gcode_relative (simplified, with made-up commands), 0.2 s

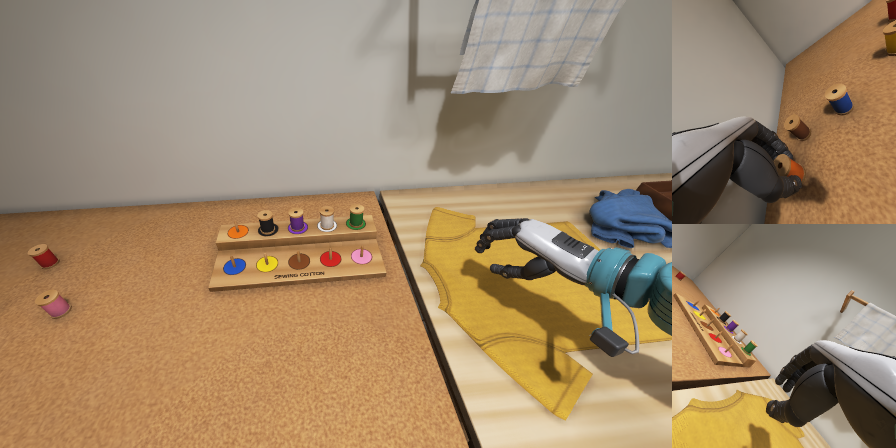R 545 -260 897, 49 33 -81, 67 46 59, 24, tips 15 27 124, 21 66 125, 4 66 125. L 314 815 829, 0 0 -100, -81 -58 0, 22, tips 15 -28 124, 21 -65 125, 4 -66 125. Base. Head 0 40. Camera 202 0 1259, 76 0 -64, 0 -100 0

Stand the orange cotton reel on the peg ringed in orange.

T2 G91 G1 X0.1 Y0.0 Z8.8 A0.0 B0.0 C0.0 S7.3
